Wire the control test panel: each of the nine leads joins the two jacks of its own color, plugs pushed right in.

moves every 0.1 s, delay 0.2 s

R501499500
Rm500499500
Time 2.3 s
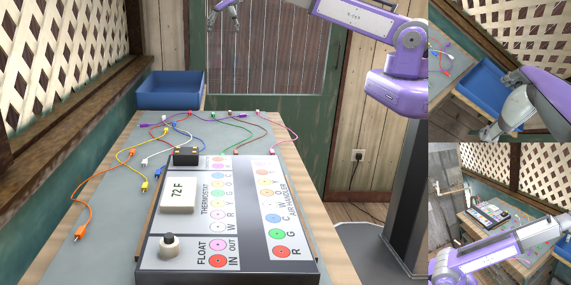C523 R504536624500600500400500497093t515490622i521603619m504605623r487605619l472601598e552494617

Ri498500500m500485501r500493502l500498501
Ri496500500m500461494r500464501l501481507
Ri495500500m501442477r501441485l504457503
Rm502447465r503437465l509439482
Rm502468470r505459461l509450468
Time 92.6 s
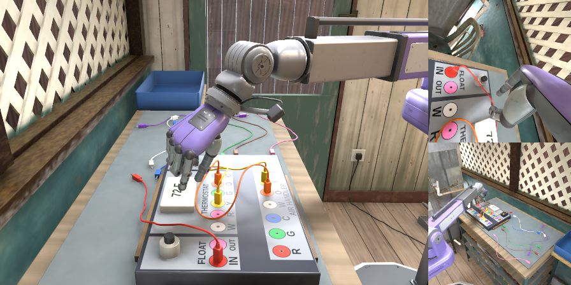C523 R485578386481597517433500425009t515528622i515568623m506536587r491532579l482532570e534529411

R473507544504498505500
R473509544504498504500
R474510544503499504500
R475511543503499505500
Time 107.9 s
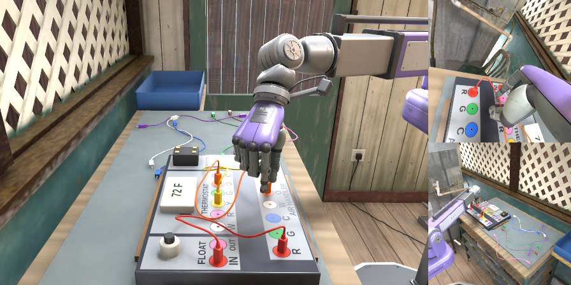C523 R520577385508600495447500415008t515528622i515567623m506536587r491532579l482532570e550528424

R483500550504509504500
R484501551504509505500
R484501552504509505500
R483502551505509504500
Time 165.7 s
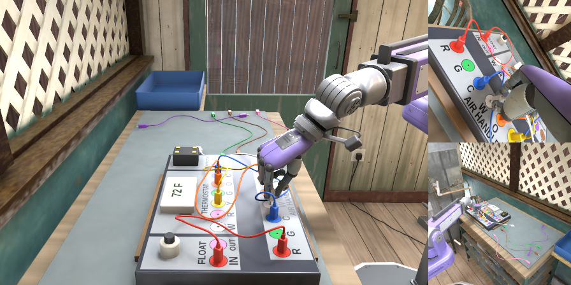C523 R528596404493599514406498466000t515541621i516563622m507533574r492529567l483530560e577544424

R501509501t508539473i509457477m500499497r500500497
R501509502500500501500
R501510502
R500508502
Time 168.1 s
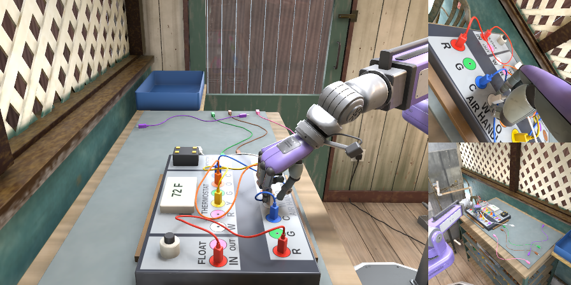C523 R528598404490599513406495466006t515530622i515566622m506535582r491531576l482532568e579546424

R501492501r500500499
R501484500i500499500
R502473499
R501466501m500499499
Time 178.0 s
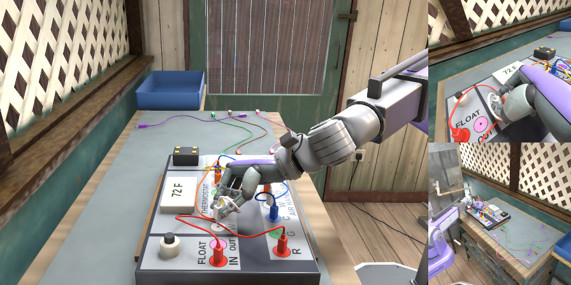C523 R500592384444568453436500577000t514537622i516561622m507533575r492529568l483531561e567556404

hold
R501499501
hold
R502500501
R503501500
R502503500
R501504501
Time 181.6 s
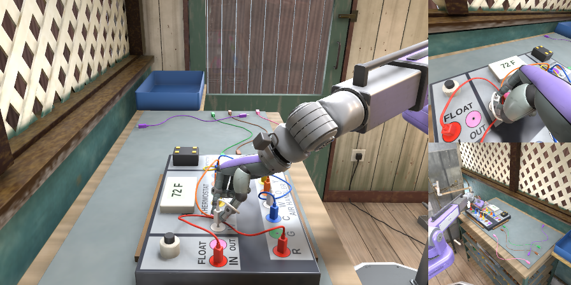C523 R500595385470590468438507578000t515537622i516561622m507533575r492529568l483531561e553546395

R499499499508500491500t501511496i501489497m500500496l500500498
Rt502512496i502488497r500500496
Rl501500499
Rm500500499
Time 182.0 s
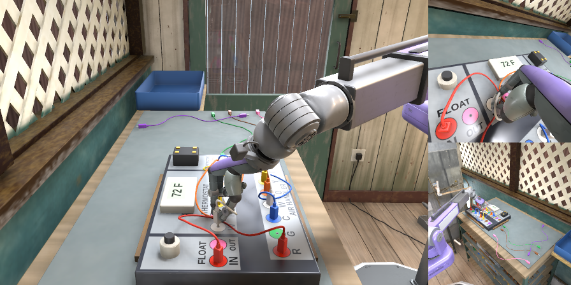C523 R499595384486597481439507579000t515538621i516561622m507533573r492529566l483531558e546544390

hold
Rt502520492i502481494m500500501l501500501
R501501500501500501500t504533482i505468485m500500502r499500500l501500502
R501502499502500501500t507542472i509458476m500500501r499500499
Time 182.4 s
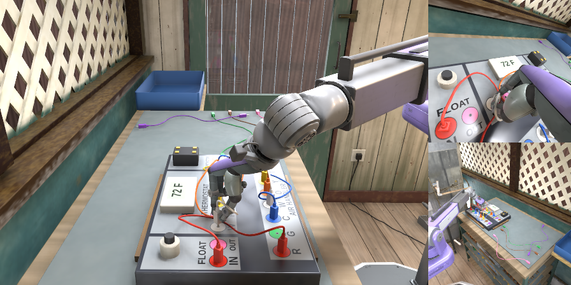C523 R499595384486597481439506579000t515537622i517560622m507533571r492529564l483531557e546544390

R501505499502500501500t507543472l501500501
R501507500502500501500m500500498r500500498l501500500
R501508500502500501500t511542472i509458475
R501508500501500501500t514541472
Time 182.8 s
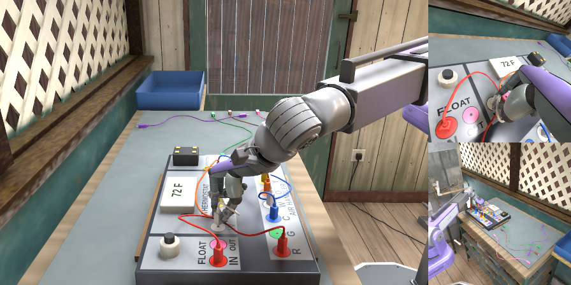C523 R500596384485597483439504579000t511539621i517559622m507533572r492529565l483530558e547545388

R501510501
R501511501
R501511501
R501511501
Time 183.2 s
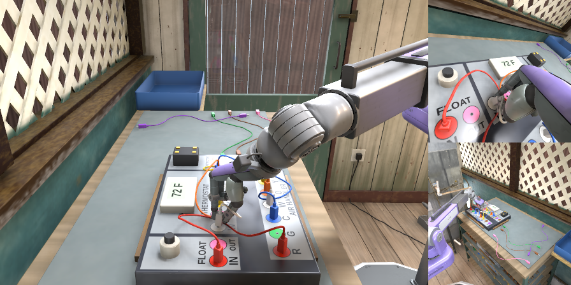C523 R499597384482597485439501579000t505542619i518558622m507533570r492529564l483530557e547547387

Rt517538475l500501500
hold
R502510500
hold
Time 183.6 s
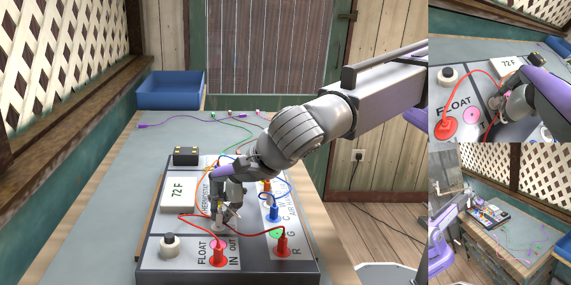C523 R499598384482597485439501579000t502544618i518557621m507533570r492529564l483531557e547547387

R503508501t518533480i506463478l501500500
R503502502t518529485i505468483
R502498503t517527487i504470485l501500501
R502497503t515516494i502480492m500500503r500500503l501499504
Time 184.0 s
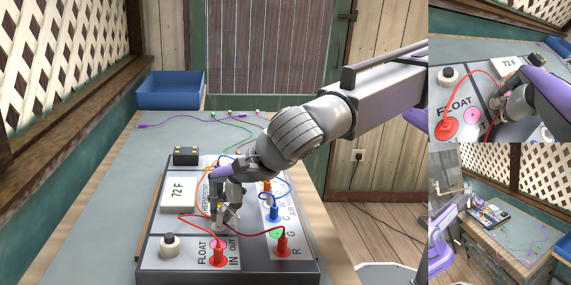C523 R499598384482597485439501579000t501545618i518556621m506533570r492529564l482531557e547547387

Rt512499501i499497499m500501510r499501510l500501511
R503498502500497500500t510489502i498507501m500502511l500501512
R502498502501492500500t512489502i498508501m500501509
R501497502501488500500t512491501i498507501m500501504r500501503l500501506
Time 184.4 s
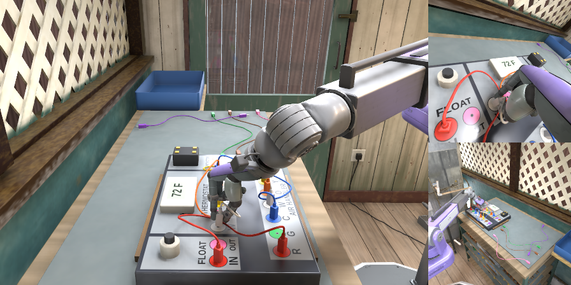C523 R499597384483597485438502579000t504539620i517558622m506533574r492529570l483531563e548546388

R500497502502485499500t509493501m500502507r500501503l500501502
R500497501502484499500i500501500m500501505r500501503l500501502
R500498501502484500500i500499500m500501505l500501502
R500498501501484500500i500498500m500501502
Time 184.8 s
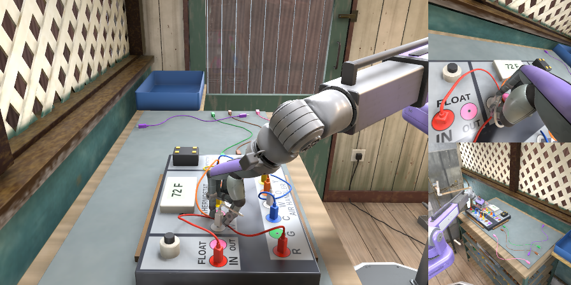C523 R499597385487598485427501568006t517530622i515566623m507535582r492531576l482532569e549546392

R500497501501484499500t499499500
R501497501502484499500t498500500
R501498502502485500500
R500498501501488500500t497501501
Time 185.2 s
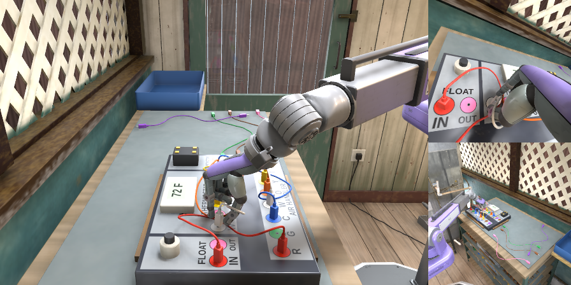C523 R499596384492598485413500549007t519528622i515565623m507536587r491531578l482532570e550545397

R500498501500492500500t497501500i500498499
R501499501500496500500t498505500i501495499
R501500501t499506500i500498500
Ri500503501
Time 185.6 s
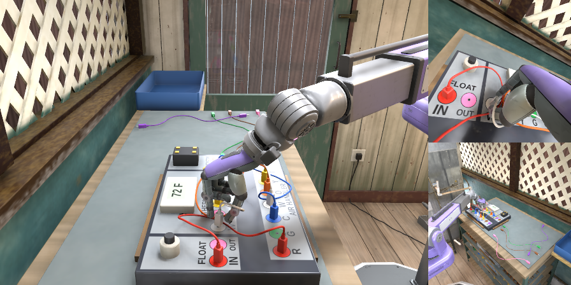C523 R499596385495599486405500532006t516529622i516564622m506536587r491531578l482532570e550545401

Rt500505500i500503501
Rt500505500i500499500
Rt500505499i501496499
Rt499505499i500495499
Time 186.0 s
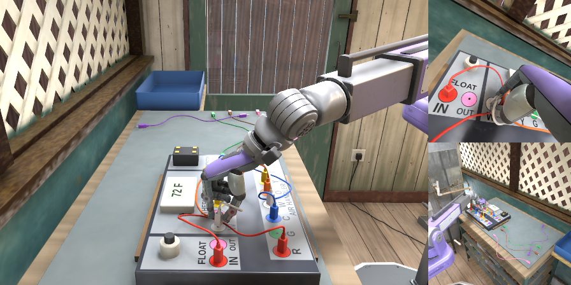C523 R499596385495599486405500531001t515534622i516564622m506536587r491531578l482532570e550545401

Rt500503499i500498500r500500499
Rt501511496i501490498m500499497r500499497l501500498
Rt503518492i503482495m500498496r500499496l502499496
Rt503521490i504479493m500498496r500499496
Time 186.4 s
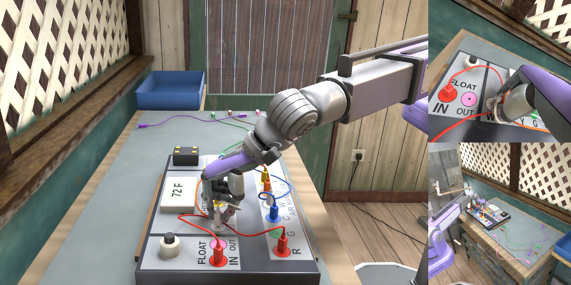C523 R499596385495599486405500531000t515537622i516563622m506536587r491531578l482532570e550545401

Rt503522490i504479493m500498496r500499496l502499496
R501499502m500498496r500499496l502499496
Rm500498496r500499496
Rm500498496r500499496l501499496
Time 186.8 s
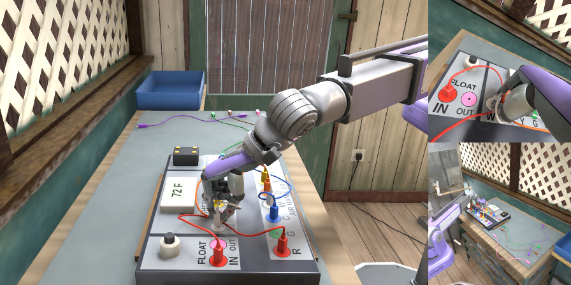C523 R499596385495599486405500531000t515539622i519561622m506535583r492530575l483531566e550545401

Rt504520491m500499496r500499496l500499496
hold
Rt505521490i499478492m501499496r500499496l500500498
R502501501t507533481i501466483m501499496r500499496l500501499
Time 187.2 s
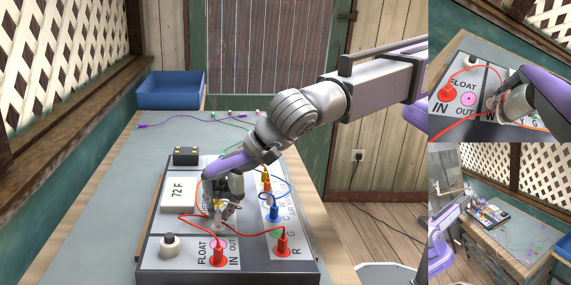C523 R499596385495599486405500531000t513539621i521560622m506534581r492529571l484530561e550545401

R504503500t509540474i504458476m500499496r500500496
R504504500t510540473i505458475m500499496l501501499
R502506501i507458475m500499496r500500497
R502507501500494499500t512540473m500499496r500500497l501501499
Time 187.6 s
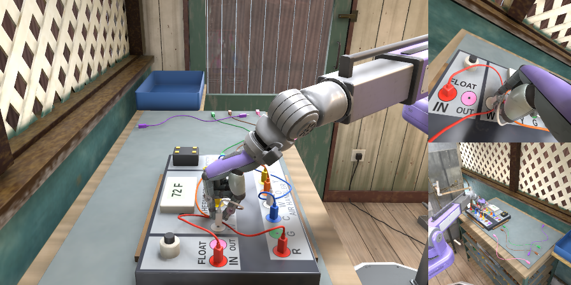C523 R500596385495599486405500531000t510540621i518559622m507534578r492528567l483530558e551545401

R502508502500487499500m500499496
R501508503501483499500m500499496
R501508503501481499500
R501508503500486499500m501499497r500501498
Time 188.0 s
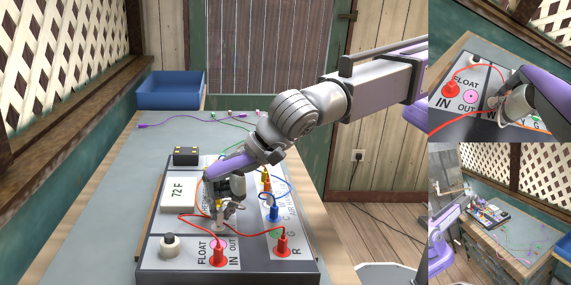C523 R500596384496599485403499522000t507541620i518559622m506534574r492528565l484531557e551546404

hold
R502508503500504499500
R502508502500513499500
R502508502501518499500
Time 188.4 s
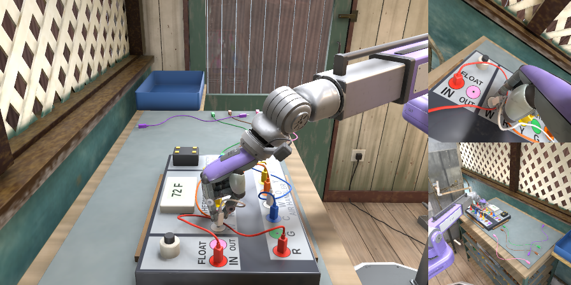C523 R500597384498599485400499504000t506542620i518559622m507533571r492529564l484531556e550546408

R503508502501519499500
R503508503501514499500
hold
hold
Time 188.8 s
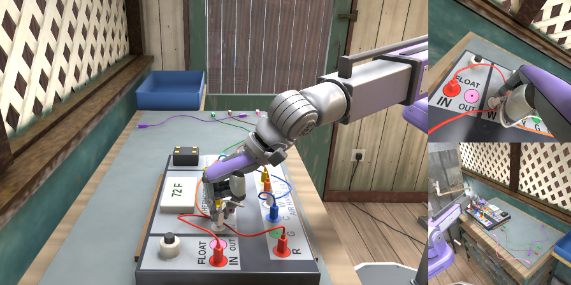C523 R500597384495599485403499525000t503543619i518558622m507533570r493529564l484531556e551546402

R502503505
R501499505t518534479i505463478r499500499l500499501
R501498505t516525488i503471486m500500503r499500502l500499503
R502498505500500499500t513505498i500491497m499501510r499501506l500499507
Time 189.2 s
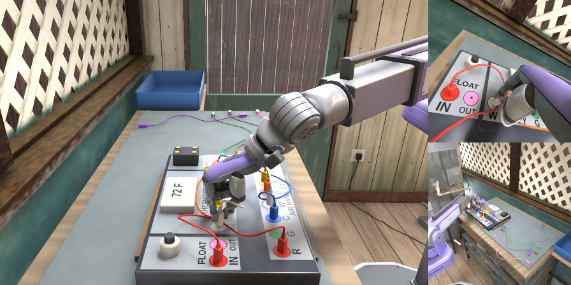C523 R500597384494599486405499531000t502544618i518556621m507533570r493529564l484531556e551546401

R502498505500496499500t510490502i497507501m499502511r500500509l499502514
R502498504500491500500t511489502i497509501m499501509r499502510l499502512
R501499503500486500500t511490502i497508501
R500499501500483500500t509492502i498506501m500502507l500501502
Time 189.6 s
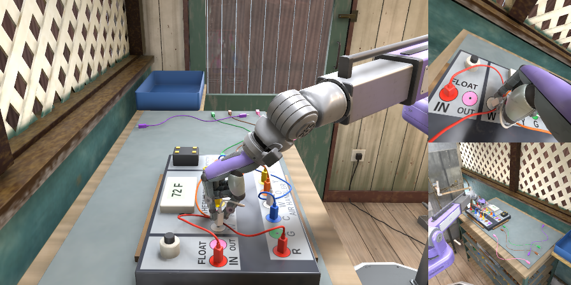C523 R499596385496599486404500529000t506539620i518559622m507534576r492529570l483530562e550545402

R500498500500482500500t505496501i499501500m500501505r500501502l501501502
R500498501500481500500l501500501
R499498501500481500500i500498500m500501502
R499498501499482500500t498501500i500499500
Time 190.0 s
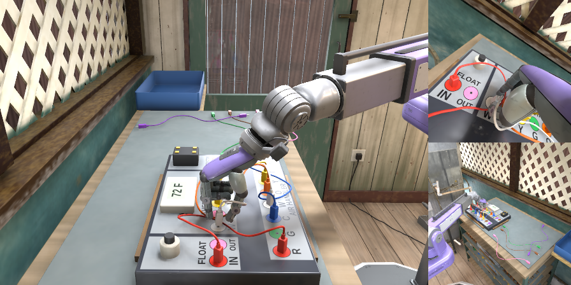C523 R499596385499599485400500506008t518529622i515567623m506535585r491531577l481532570e549545408

R500498502499485500500t497502500
R500499502499488500500i500501500
R500500501500493500500t498505500i500498500
Rt499505500i500497500
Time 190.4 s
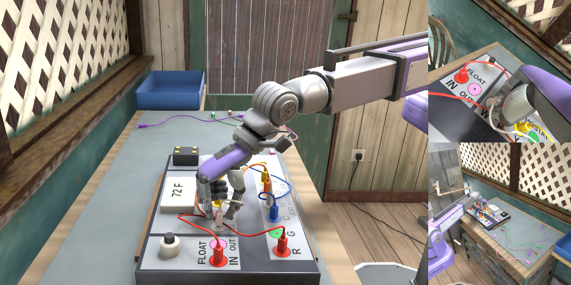C523 R499596385503599485402500480006t517529622i515565623m506536587r491531579l482532571e546545414

Rt499505500i500498500
R501500501t500505500i500497500
Rt500505500i501496499
R501499501t500502500i501495499
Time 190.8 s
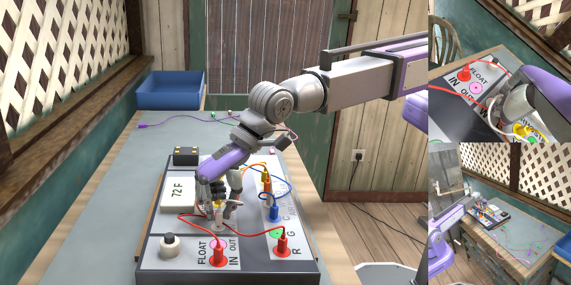C523 R499596385504599486404500473000t515534622i516563622m506536587r491531579l482532571e545545415

Rt500504498r500500499
Rt501512494i501489497m500499497r500499496l501500498
Rt503520491i503482495m500498496l502499496
Rt503521491i504479494m500498496r500499496
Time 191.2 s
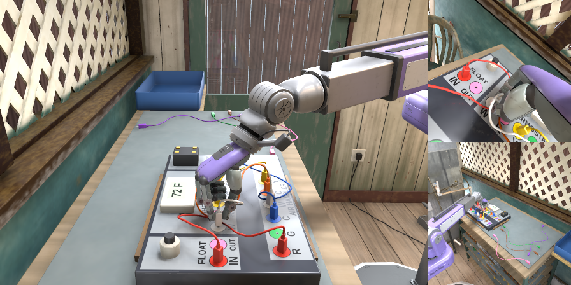C523 R499596385504599486404500474000t515536623i516561622m506536587r491531579l482532571e545545415

Rt503519491m500498496r500499496l502499496
R501499501t504527487i503473489m500498496r500499496l501499496
R503501501t508539475i503462478m500498496r500499496l501499496
R504503501t511540473i504461477m501499496r500499496l501499496
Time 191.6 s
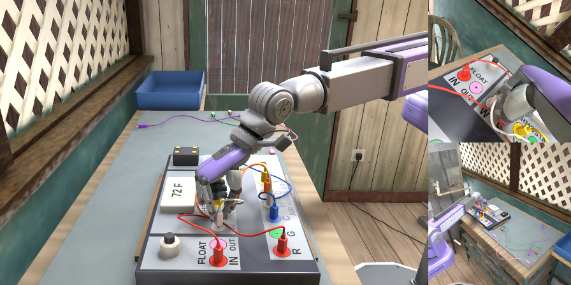C523 R499596385504599486404500474000t513537621i521558622m506534583r492530575l483531566e545545415

R503505501t513542472i506459475m501499496r500499496l501500497
R502506502500498500500t515542472i508460475m501499496r500499496l501500497
R501507503500491500500m500499496r500499496
R501508503500484499500
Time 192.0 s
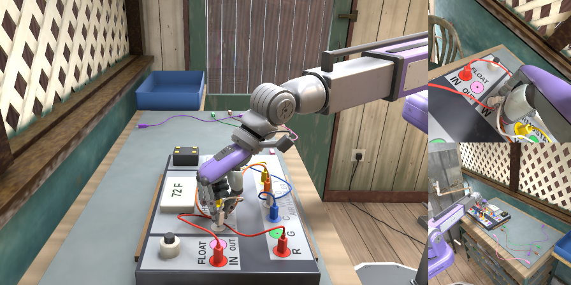C523 R500597385503599485404499474000t509539621i518558622m507534580r492529570l484530561e546545415

R500508503501481499500t512541473i508459474m500499496r500500496l500501499
R500508503501483499500m500499496l500501499
R501508502500490499500
R501508503500499499500i508459475m500499496r500500497l500501499
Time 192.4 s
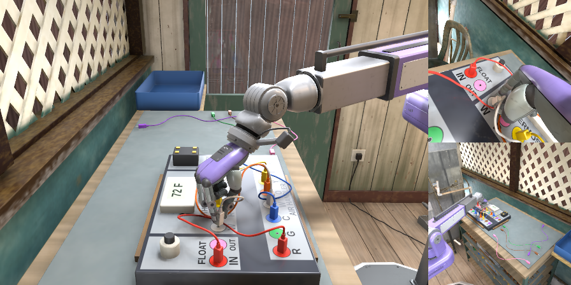C523 R500597385506599486410499456000t509539620i517558622m507534577r492528567l484530559e542546419

R501507504501509499500
R501507504501516500500
R501507504500519500500t520536477m501499497r500500498
R501506505500517500500t522536478i507463475
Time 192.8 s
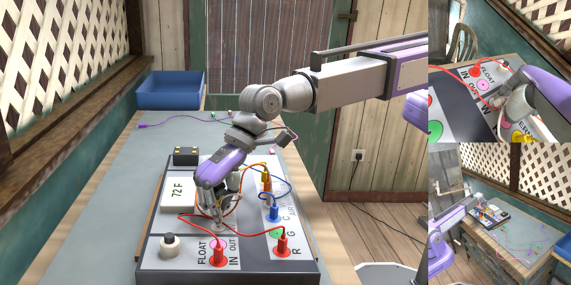C523 R500597384507599486412499453000t500544618i518554621m506534573r492529565l483531557e542546419

R501505506501510499500
hold
Rt523536479
hold
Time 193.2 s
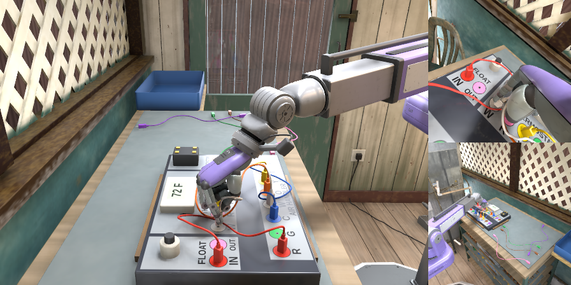C523 R500598384503599484404499473000t498547615i519549619m507534572r492528564l483531556e546547415

Rt522533483i506469479
R500502506t521529487i504473483
R500500506t520526488i504475485m500499499
R500499506t517516495i502485493m500499501r499500503l500500502
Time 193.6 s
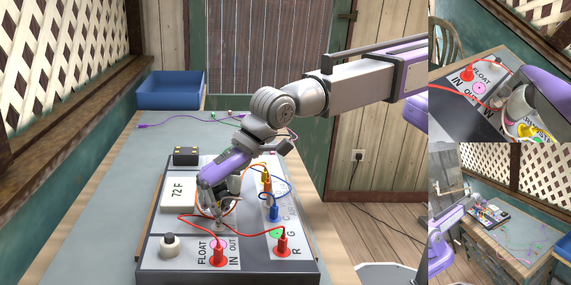C523 R499598384503599484404499474000t497547616i519549619m507534572r492528564l483531556e546547415

R500499506501499500500t515498502i499503501m500500508r499501506l500500507
R500499506501495500500t513487504i497514503m500499511r499502513l500500509
R500499506501491500500t515485504i497515503m500501513l500501511
R500499505500486500500t517487503i497513502m500500508l500501508
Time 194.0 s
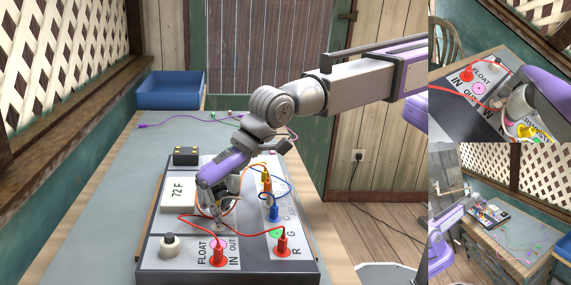C523 R499597384504599485404500473000t498545617i518551620m506535573r492529567l483531558e545546415

R500498502500483500500t510493502i497507501m500503505r500501503l500501506
R500498501500482500500t504499501i499502500r500501501l500501502
R500498500500481500500t499502500i500498500l500501502
R500497501499482500500i501496500m500500501
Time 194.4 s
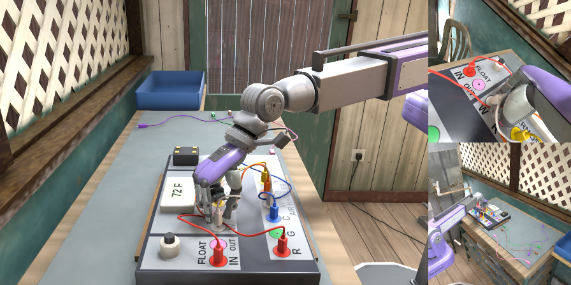C523 R499597385507599487411500455008t516529622i515568623m506535585r491531578l482532569e541546419

R500497501499482500500
R500497501500481500500i500498500l500500501
R500498501500482500500
R500498501500486500500
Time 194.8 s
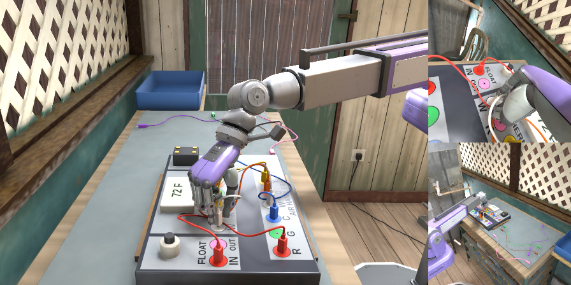C523 R499597385510599489426500433005t515531622i516565623m506536587r491531579l482532570e535545423

R500499501500491500500t500502500i501498500
R500499501500495500500t500505500i501495499
R501500501
Rt500505500i500496499
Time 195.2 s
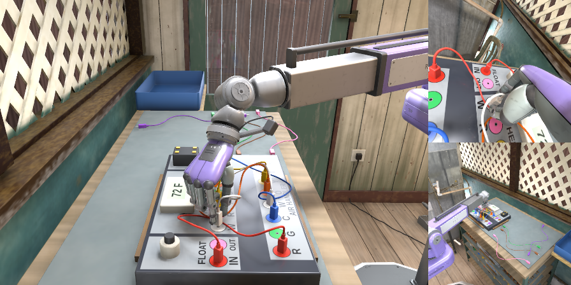C523 R499596385512599492442500419004t515531622i516564622m506536587r491531579l482532570e529545424

Rt500504500i499507501
Rt500505498i499501500m500500499r500500498
Rt501511495i501492498m500499496r500499496l501499497
Rt502518491i503481495m500498496l501499496
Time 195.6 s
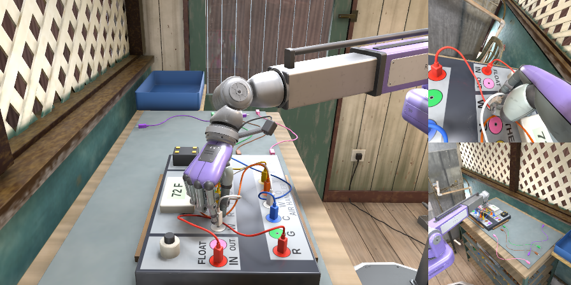C523 R499596385512599492443500418000t515535622i516561622m506536587r491531579l482532570e529545424

Rm500498496r500499496l502499496
Rm500498496r500499496l502500496
Rt502517493i503482495m500498496r500499496l502500496
R501499502t503523489i504475491m500499496r500499496l501499496
